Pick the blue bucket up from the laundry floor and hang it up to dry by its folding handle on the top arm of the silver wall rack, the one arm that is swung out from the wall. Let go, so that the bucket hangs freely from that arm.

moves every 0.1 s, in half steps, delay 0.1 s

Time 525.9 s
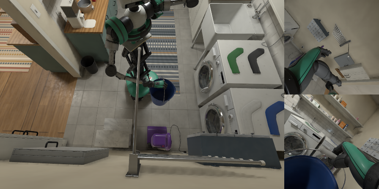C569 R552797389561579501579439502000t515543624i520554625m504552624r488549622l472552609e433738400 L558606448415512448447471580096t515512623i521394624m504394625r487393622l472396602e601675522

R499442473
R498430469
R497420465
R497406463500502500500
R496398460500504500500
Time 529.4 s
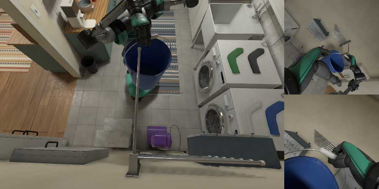C569 R502625367516577438519436426000t515543624i521553625m504552624r488549622l472552609e423646394 L558606448415512448447471580096t515512623i521394624m504394625r487393622l472396602e601675522

R471454482500528500500
R481464474500524500500
R482470468500522502500
R484474460498520502500
R489480445498516500500
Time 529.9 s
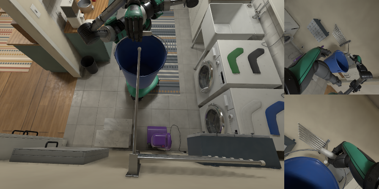C569 R494615362502576435502435424000t515543624i521553625m504552624r488549622l472552609e427640399 L558606448415512448447471580096t515512623i521394624m504394625r487393622l472396602e601675522

R498488430498512500500
R504498419e478524487
R507504416e474528487
R503508415e471532484
R499512416498500500500e471536482
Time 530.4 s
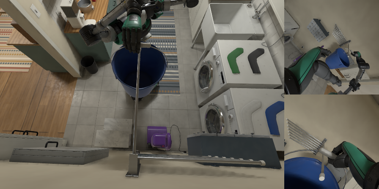C569 R492613343497576435497435424000t515543624i521553625m504552624r488549622l472552609e429640397 L558606448415512448447471580096t515512623i521394624m504394625r487393622l472396602e601675522

R495510424e468534485
R491510435
R490508447498500500500
R493508454
R494506460498500500500
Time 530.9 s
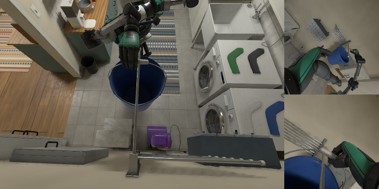C569 R489616325497575434497434425000t515543624i521553625m504552624r488549622l472552609e429645393 L558606448415512448447471580096t515512623i521394624m504394625r487393622l472396602e601675522

R495506462
R498504471
R500504480
R502500490
hold
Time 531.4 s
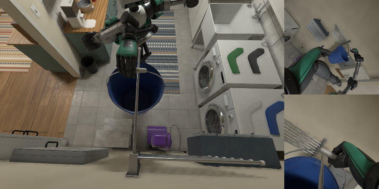C569 R487618317497575434497434425000t515543624i521553625m504552624r488549622l472552609e428647392 L558606448415512448447471580096t515512623i521394624m504394625r487393622l472396602e601675522

hold
Rt503511496i499493497
hold
hold
R508498502
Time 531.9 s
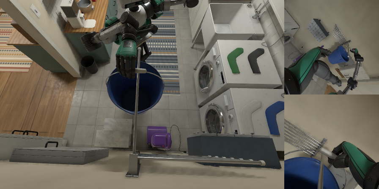C569 R487618317497575434497434425000t515543624i521553625m504552624r488549622l472552609e428647392 L558606448415512448447471580096t515512623i521394624m504394625r487393622l472396602e601675522

R508496500
hold
R506498501t503510497
hold
hold
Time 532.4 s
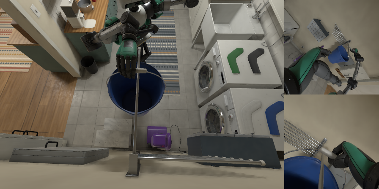C569 R488617317497575434497434425000t515543624i520553625m504552624r488549622l472552609e429647392 L558606448415512448447471580096t515512623i521394624m504394625r487393622l472396602e601675522

R504500501
R506504501
R506508501
R504510501
R504510501
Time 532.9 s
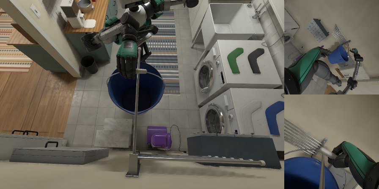C569 R488619317497575434497434425000t515543624i520553625m504552624r488549622l472552609e428647392 L558606448415512448447471580096t515512623i521394624m504394625r487393622l472396602e601675522

R504510501
R505510503
R504510503
R504510501
R506510501
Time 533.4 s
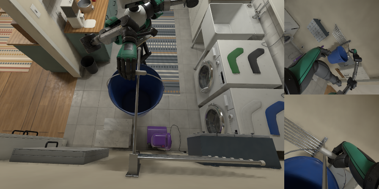C569 R487622317497575434496434425000t515543624i520553625m504552624r488549622l472552609e427649391 L558606448415512448447471580096t515512623i521394624m504394625r487393622l472396602e601675522

R506510501
R506510501
R506510501e469516504
R506510501
R504508501
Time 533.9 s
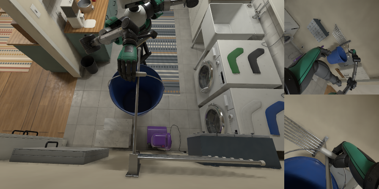C569 R487624317497575434496433425000t515543624i521554625m504552624r488549622l472552609e426650391 L558606448415512448447471580096t515512623i521394624m504394625r487393622l472396602e601675522

R506500501 L506504501
Rt501508497 L506504501
hold
hold
R504498501t502509497
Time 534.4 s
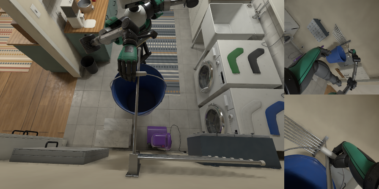C569 R488625317497575434497434425000t515543624i520554625m504552624r488549622l472552609e425650391 L558606448415512448447471580096t515512623i521394624m504394625r487393622l472396602e601675522

hold
hold
hold
R504502499
hold
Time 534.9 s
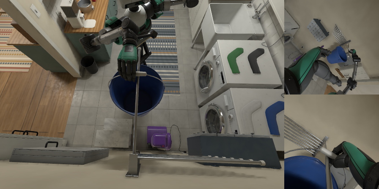C569 R487625317497575434497434425000t515543624i520554625m504552624r488549622l472552609e425650391 L558606448415512448447471580096t515512623i521394624m504394625r487393622l472396602e601675522

R504506499t501508498i500494498
Rt501503499i500497499
Rt500499500i500501500
Rm500501500r500501500l500501500
Rt500498500i500501500m500503500r500503500l500503500
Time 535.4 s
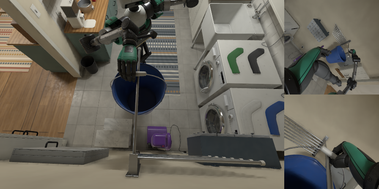C569 R487625317497575434496434425000t515543624i521555625m504552624r488549622l472552609e425651391 L558606448415512448447471580096t515512623i521394624m504394625r487393622l472396602e601675522

Rt500497500i500502500m500504500r500504500l500504500
Rt500495500i500505500m500505500r500506500l500506500
Rt500489500i500509500m500509501r500513500l500512500
Rt500490500i500507500
Rl500507500
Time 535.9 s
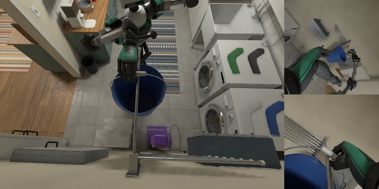C569 R487625317497575434497434425012t515535624i521562625m504561624r488560622l472562609e425651391 L558606448415512448447471580096t515512623i521394624m504394625r487393622l472396602e601675522

Rl500503500
hold
R504500499t500498500i500501500m500502500r500501500l500502500
R505492505t500493500i500506500m500507500r500507500l500507500
R507482516t500487500i500512500m500512500r500510500l500512500
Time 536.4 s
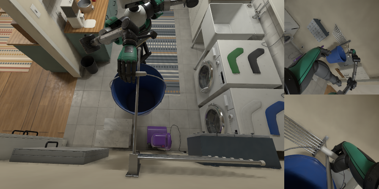C569 R487625317497575434497434425021t515529624i521565625m504565625r488565622l472568609e425651391 L558606448415512448447471580096t515512623i521394624m504394625r487393622l472396602e601675522

R507468526t500484500i500516500m500516500r500514500l500516500
R507460534t500487500i500513500m500513500r500512500l501510500
R499456545t500492500r500509500l500506500
R485460554l500503500
R463468564e446512516
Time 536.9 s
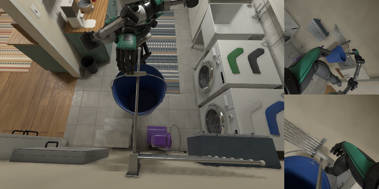C569 R486616326497575434496434425057t515511624i521583625m504583625r488583622l473585610e427647393 L558606448415512448447471580096t515512623i521394624m504394625r487393622l472396602e601675522

R443478568e434526513
R432484572e433540507
R432488572e440544504
R445490560e451542500
R463492543
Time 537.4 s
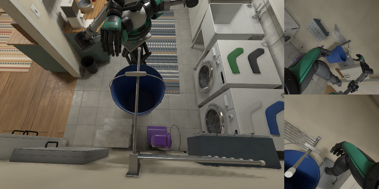C569 R470611343498575433496433426058t515510624i521583625m504583625r488584622l473586610e417649395 L558606448415512448447471580096t515512623i521394624m504394625r487393622l472396602e601675522

R483496523
hold
hold
hold
R504500499
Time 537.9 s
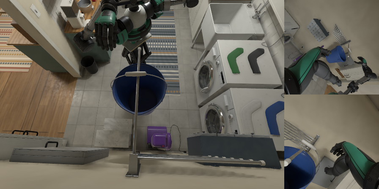C569 R466610348498575434496434425058t515510624i521583625m504583625r488584622l473586610e415651395 L558606448415512448447471580096t515512623i521394624m504394625r487393622l472396602e601675522

hold
hold
hold
hold
hold
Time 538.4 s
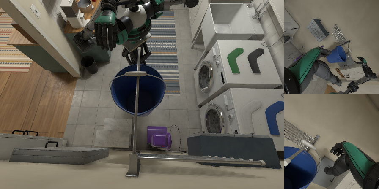C569 R466610348497575434496434425058t515510624i521583625m504583625r488584622l473586610e415651395 L558606448415512448447471580096t515512623i521394624m504394625r487393622l472396602e601675522

hold
hold
hold
hold
hold
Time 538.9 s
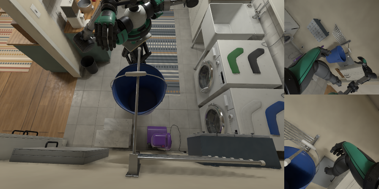C569 R466610348497575434496434425058t515510624i521583625m504583625r488584622l473586610e415651395 L558606448415512448447471580096t515512623i521394624m504394625r487393622l472396602e601675522

hold
hold
hold
hold
hold
